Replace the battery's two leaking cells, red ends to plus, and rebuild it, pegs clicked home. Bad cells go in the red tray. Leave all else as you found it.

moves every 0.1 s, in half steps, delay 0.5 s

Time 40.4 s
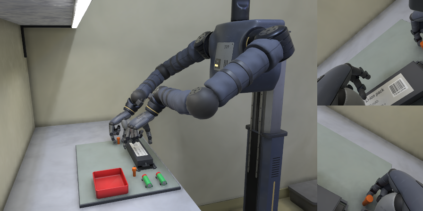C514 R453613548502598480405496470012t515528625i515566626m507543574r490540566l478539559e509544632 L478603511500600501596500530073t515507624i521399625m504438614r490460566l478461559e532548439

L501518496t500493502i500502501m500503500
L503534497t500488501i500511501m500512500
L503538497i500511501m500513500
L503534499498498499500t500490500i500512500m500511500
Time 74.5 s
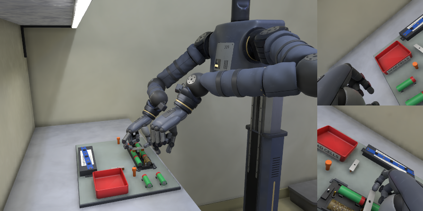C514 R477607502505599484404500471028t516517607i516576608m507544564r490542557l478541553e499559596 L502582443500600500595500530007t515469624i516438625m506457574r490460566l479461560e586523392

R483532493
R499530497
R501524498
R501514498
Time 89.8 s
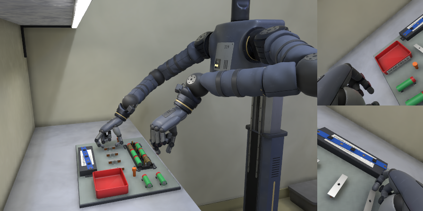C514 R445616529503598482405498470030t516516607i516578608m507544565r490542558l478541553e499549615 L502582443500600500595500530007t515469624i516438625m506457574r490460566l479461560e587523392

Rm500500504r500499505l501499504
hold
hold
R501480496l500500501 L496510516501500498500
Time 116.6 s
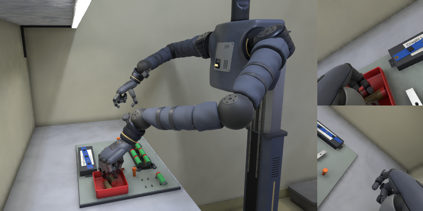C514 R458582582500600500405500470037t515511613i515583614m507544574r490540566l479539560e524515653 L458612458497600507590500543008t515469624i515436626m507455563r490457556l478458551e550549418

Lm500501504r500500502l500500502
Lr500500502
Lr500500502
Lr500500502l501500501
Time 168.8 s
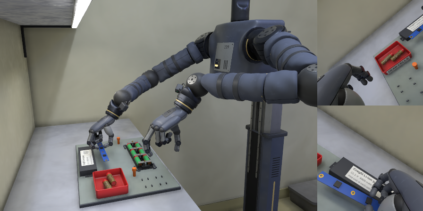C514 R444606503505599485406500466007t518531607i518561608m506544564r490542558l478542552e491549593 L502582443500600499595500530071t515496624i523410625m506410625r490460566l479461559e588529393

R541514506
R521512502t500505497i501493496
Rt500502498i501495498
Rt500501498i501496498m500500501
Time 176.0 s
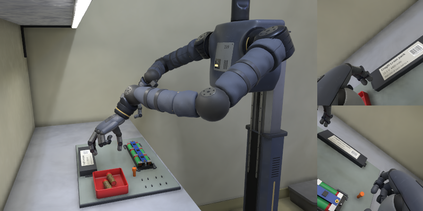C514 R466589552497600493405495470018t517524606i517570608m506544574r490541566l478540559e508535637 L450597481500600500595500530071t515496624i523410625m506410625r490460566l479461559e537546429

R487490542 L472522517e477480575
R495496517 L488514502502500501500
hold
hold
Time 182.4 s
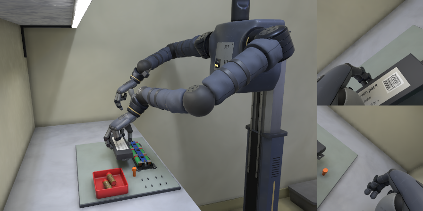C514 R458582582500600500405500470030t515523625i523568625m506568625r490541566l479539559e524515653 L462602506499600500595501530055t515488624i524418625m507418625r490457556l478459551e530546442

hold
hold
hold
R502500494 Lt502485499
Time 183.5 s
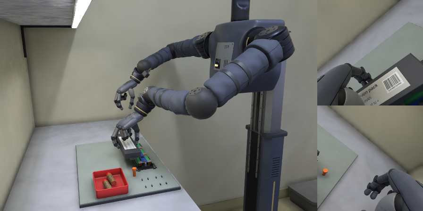C514 R459582581500600500405500470028t515525625i523568626m506568625r490540566l479539560e524515653 L467602507500600500595500530055t516488624i524418625m507418625r490457556l478459551e532548440

L534514507e494508521
L520518504
L509514499
L503510499
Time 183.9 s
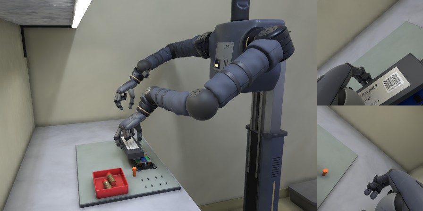C514 R458582581500600500405500470028t515525625i523568626m506568625r490540566l479539560e524515653 L471602509500600500595500530055t516488625i524418625m507418625r490457556l478459551e533549440

L501510498
L501512498
L501512496
L501508496
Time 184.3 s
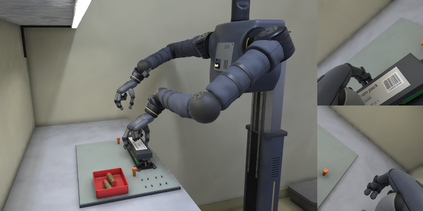C514 R459582581500600500405500470028t515525625i523568626m506568625r490540566l479539560e524515653 L478605511500600500595500530055t516488625i524418625m507418625r490457556l478459551e534551440

L502506494
L503506493
L502506494
L501508496t500485498m499507499
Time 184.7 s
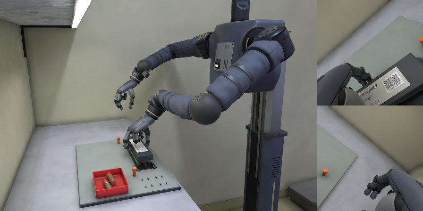C514 R459582581500600500405500470028t515525625i523568626m506568625r490540566l479539560e524515653 L478607511500600500595500530055t516488625i524418625m507418625r490457556l478459551e534552440

L500508500
L499508504
L499506504
L499504502502500501500
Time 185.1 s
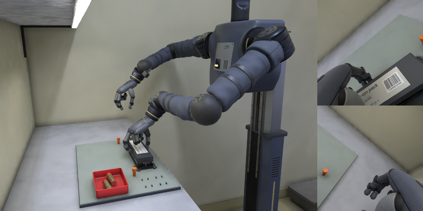C514 R459582581500600500405500470028t515525625i523568626m506568625r490540566l479539560e524515653 L478608511500600500595500530055t516488625i524418625m507418625r490457556l478459551e535553440

L501506498
L501508496
L501508496
L501506496
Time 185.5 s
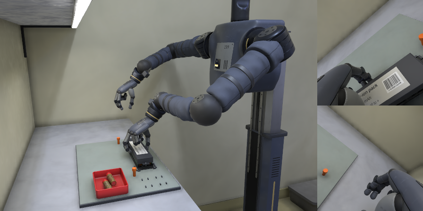C514 R459582581500600500405500470028t515525625i523568626m506568625r490540566l479539560e524515653 L478609511500600500595500530055t515488624i523418625m506418625r490457556l478459551e535553441

hold
hold
Lt500489499i500506500m500505499
Lt500496500i500502500m500502500
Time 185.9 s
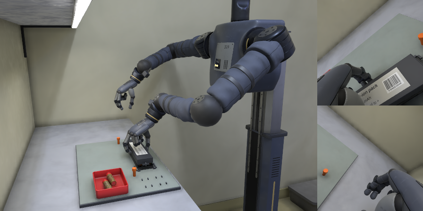C514 R459582581500600500405500470028t515525625i523568626m506568625r490540566l479539560e524515653 L478610511500600501595500530055t515488624i523418625m506418625r490457556l478459551e535554441

Lt500501500i500499500m500499500
Lt500502500i500498500m500498500
Lt500503500i500497500m500497500
Lt500504500i500496500m500496500
Lt500506500i500494500m500494500r500500503l500501504
Lr500501503l500501503
Lr500502507l501502506
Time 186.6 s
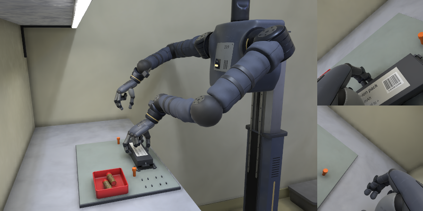C514 R459582581500600500405500470028t515525625i523568626m506568625r490540566l479539560e524515653 L478611511500600501595500530059t515490624i523417625m506416625r490457556l478459551e536554441

Lr500501504l500500503
L501498496r500500504l500500503
L501480496r500500502l500500502
L500460494t500495500i500504500m500504500r500501504l501501503
L500460472499506502500t500488500i500512500m500512500e487474490
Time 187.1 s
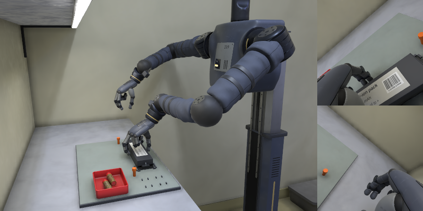C514 R459582581500600500405500470028t515525625i523568626m506568625r490540566l479539560e524515653 L478611511500600501595500530070t515496624i523411625m506411625r490458558l478459553e536554441

L503474445499512502500t500488500i500512500m500512500e501472464
L502488419500522504500t500489500i500512500m500512500e522472440
R502502494 L502496404500530506500t500490500i500512500m500512500e537468424
L504500394500532506500t500491500i500505500m500505500e547464420
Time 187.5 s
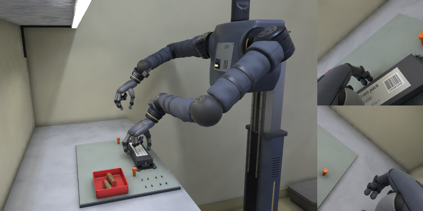C514 R459582581500600500405500470028t515525625i523568626m506568625r490540566l479539560e524515653 L478609511500600501595500530072t515497624i523410625m506410625r490459563l478460557e535553440

L504504394500532506500t500496500i500505500m500505500e553464426
L502504404500532506500t500497500e550464440
L502506419500530506500t500499500i500502500m500501500e541468456
L501510438500520504500t500494499i500504499m500503499r500500498l500500499
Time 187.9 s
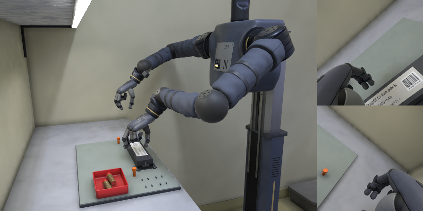C514 R458582582500600500405500470028t515525625i523568626m506568625r490540566l479539560e524515653 L478602501498600500598502521047t515485624i523423625m506423625r490460566l479461560e539547428

L502514458t500498500i500502500m500501500r500500499l501500500
L500512478t500494499i500504499m500504499r500500499l500500499
Lt500501500i500498500m501500500r500500501l500500501
L501502498
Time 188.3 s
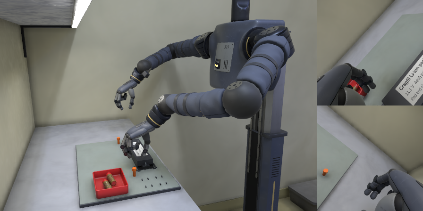C514 R459582581500600500405500470028t515525625i523568626m506568625r490540566l479539560e524515653 L478602478493600500600507496031t515477624i524431626m506430625r490460566l479461560e554539409

Lm500498501
L501504498
L496514499
L494526498
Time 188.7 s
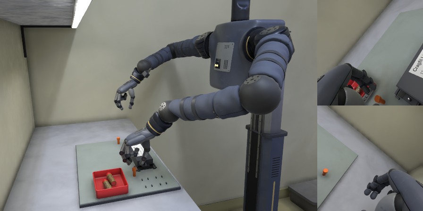C514 R459582581500600500405500470028t515525625i523568626m506568625r490540566l479539560e524515653 L478604469491600501599509487025t515473624i523434625m506432625r490460565l479461559e560535404

L495528496
L499526497
L501516498
hold
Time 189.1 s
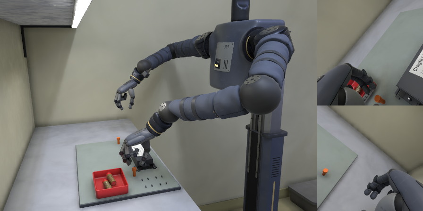C514 R459582582500600500405500470028t515525625i523568626m506568625r490540566l479539560e524515653 L478604469491600501599509487028t515474624i524432625m506432625r490460566l478461560e560536404

hold
Lt500497500i500503500m500505499
Lt500496500i500504500
Lt500496500m500505500
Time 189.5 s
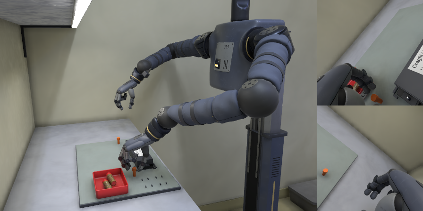C514 R458582581500600500405500470028t515525625i523568626m506568625r490540566l479539560e524515653 L477609469491600501599509487028t515474624i524431625m506432626r490460566l478461560e560538405

Lt500496500i500504500m500504500
Li500504500m500504500
Lt500497500i500504500m500505500
Lt500497500i500504500m500504500
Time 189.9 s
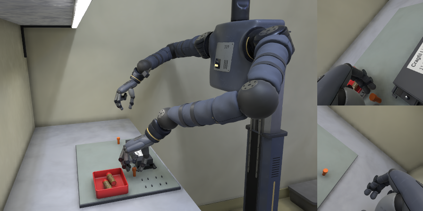C514 R459582581500600500405500470028t515525625i523568626m506568625r490540566l479539560e524515653 L478609469491600501599509487025t515473624i524433625m506434625r490460566l478461560e560539406

Lt500497500i500504500m500504500
Lt500497500i500504500m500505500
Lt500501500i500504500m501500500
Li500505500m500499500
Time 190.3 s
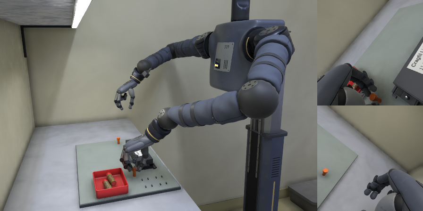C514 R459582581500600500405500470028t515525625i523568626m506568625r490540566l479539560e524515653 L478609469491600501599509487015t515469624i524438625m506439625r490460566l478461560e560539406

Lt500496499i500501500m500503499
Lt501487496i499503498m499507497r500500498l501500498
Lt501486496i499503498r500500497l501500497
Lt501485496i499505498m500507497
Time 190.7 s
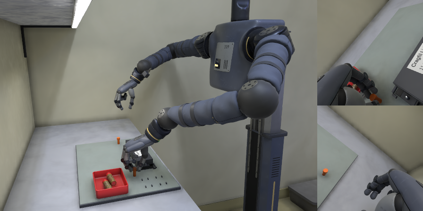C514 R459582581500600500405500470028t515525625i523568626m506568625r490540566l479539560e524515653 L477609469491600501599509487009t515467624i524442625m506443626r490460566l478461560e560539406

Lt501486496i499506498r500500497l501500497
Lm500508497r500500497
Lm499508496l501500498
Lr500500497l500500498
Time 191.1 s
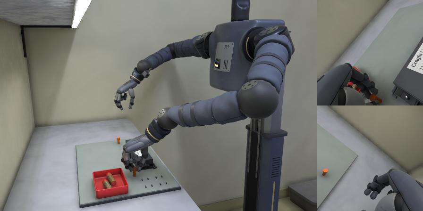C514 R459582581500600500405500470028t515525625i523568626m506568625r490540566l479539560e524515653 L478609469491600501599509487007t516466624i524444625m506444625r490460565l479461559e560539406

hold
Lr500499497l500500498
hold
L499504497l500499498
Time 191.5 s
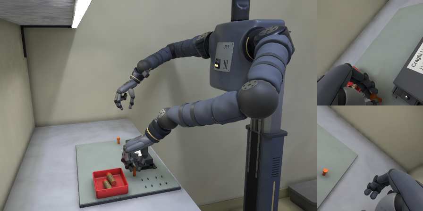C514 R459582581500600500405500470028t515525625i523568626m506568625r490540566l479539560e524515653 L478609469491600501599509487006t516465624i524444625m507444626r490460561l479461556e560539406

hold
Lr499499499
hold
Ll500499499
L501502498t500487496r500499499
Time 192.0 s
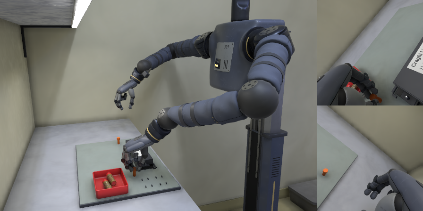C514 R459582581500600500405500470028t515525625i523568626m506568625r490540566l479539560e524515653 L478609469491600501599509487006t516465624i524444625m506444625r491460558l479461553e560539406

L501498498
L499494497
L499490497
L501484498
L504472500
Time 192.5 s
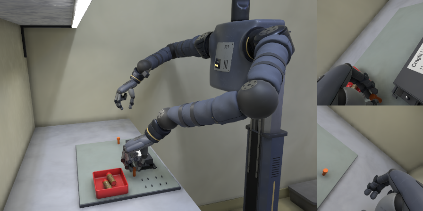C514 R459582582500600500405500470028t515525625i523568626m506568625r490540566l479539560e524515653 L477609469491600501599509487006t516465624i524444625m506444625r490459557l478460552e560539406

L512466509e479484504
L523466524
L534476539
L539490548
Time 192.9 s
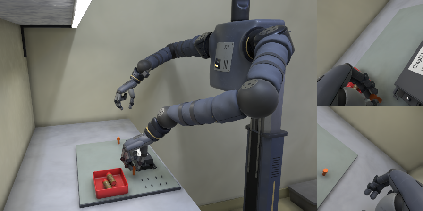C514 R459582581500600500405500470028t515525625i523568626m506568625r490540566l479539560e524515653 L477608469491600501599509487006t516465624i524444625m506444625r490458556l478459551e560538405

L536504545
L525512529
L514512514
L507508505
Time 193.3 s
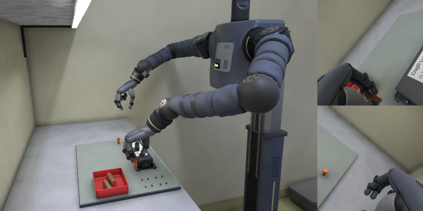C514 R459582581500600500405500470028t515525625i523568626m506568625r490540566l479539560e524515653 L480600472491600501599509487006t516465624i524444625m506444625r490458556l478459551e559535404

hold
hold
L497504497498502495500
L495506496495502491500
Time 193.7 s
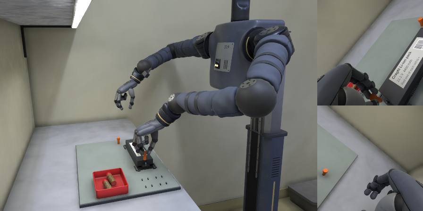C514 R459582582500600500405500470028t515525625i523568626m506568625r490540566l479539560e524515653 L487599481491600501599509487006t516465624i524444625m506444625r490458556l478459551e559538406

L494508498496500494500
L497510501499500497500
L499510502
L502508501
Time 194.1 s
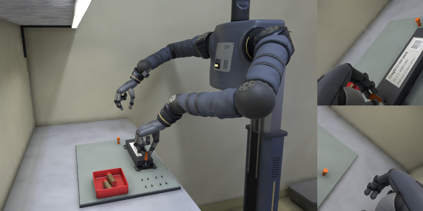C514 R459582581500600500405500470028t515525625i523568626m506568625r490540566l479539560e524515653 L488600482491600501599509487006t516465624i524444625m506444625r490458556l478459551e558539406

L500508500
L501510498
L501510498
L501510498e476502516
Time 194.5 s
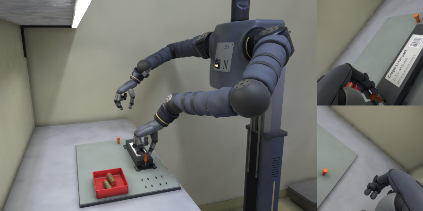C514 R458582582500600500405500470028t515525625i523568626m506568625r490540566l479539560e524515653 L487601482496600498599504486006t516465624i524444625m506444625r490458556l478459551e556539408

L501510498
L501512496
L501516496t499485495i498506498r500499499l500499500
L501516496t500483494i498507497m500509496
